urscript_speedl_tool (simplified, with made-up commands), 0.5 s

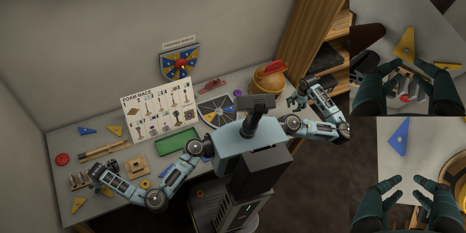R 693 1380 995, 0 100 0, -53 0 85, 22, tips 19 -19 131, 19 19 131, -19 18 131, -19 -19 131. L -394 1435 548, -18 98 12, -54 0 -84, 22, tips 19 19 131, 19 -19 131, -19 -19 131, -19 19 131. Base. Camera 1515, 0 83 56, 100 0 0

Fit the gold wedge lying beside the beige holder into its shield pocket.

right: speedl(in_tool([0.000, 0.000, 0.000, 0.00, 0.00, 0.00]), a=5)
right: rq_move(204)
right: set_thumb([0.000, 0.000, 0.000])
right: set_index([0.000, 0.000, 0.000])
right: set_middle([0.000, 0.000, 0.000])
right: set_ring([0.000, 0.000, 0.000])
left: speedl(in_tool([0.002, -0.002, 0.009, 0.00, 0.00, 0.00]), a=5)
left: rq_move(207)
left: set_thumb([0.000, 0.000, 0.000])
left: set_index([0.000, 0.000, 0.000])
left: set_middle([0.000, 0.000, 0.000])
left: set_ring([0.000, 0.000, 0.000])
set_base([0.000, 0.000, 0.000])
